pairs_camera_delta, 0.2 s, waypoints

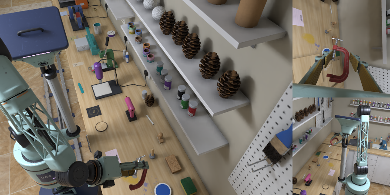R -39 325 1038, 64 19 75, 71 -50 -49, 75. Base. Camera 1352, 1 -68 -74

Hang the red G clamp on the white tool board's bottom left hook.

position x=+22 y=-1 z=-30 rotation rx=-6.0 ry=+0.0 rz=-8.2 grip=-10
